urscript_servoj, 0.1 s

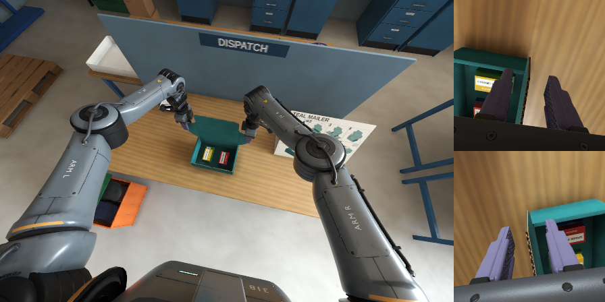R joints 78 -6 -109 33 -72 9 46, 587 -42 1002, -4 0 -100, -100 6 4, 40. L joints 78 24 -101 45 -73 4 19, 605 296 1002, -4 0 -100, 100 -5 -4, 40. Torso joints 613. Base. Head 10 69. Camera 215 10 1720, 36 6 -93, 18 -98 0
servoj([1.3654, -0.1074, -1.9008, 0.5826, -1.2600, 0.1631, 0.7981]) # right
rq_move(146) # right
servoj([1.3556, 0.4233, -1.7674, 0.7808, -1.2656, 0.0714, 0.3319]) # left
rq_move(147) # left
set_torso([0.613])
set_base([0.000, 0.000, 0.0000])
set_head([0.1761, 1.2013])

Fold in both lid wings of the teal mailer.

servoj([1.3561, -0.1195, -1.9115, 0.5586, -1.2518, 0.1665, 0.7903]) # right
rq_move(255) # right
servoj([1.3459, 0.4174, -1.7692, 0.7698, -1.2558, 0.0706, 0.3282]) # left
rq_move(255) # left
set_base([0.000, 0.000, 0.0001])
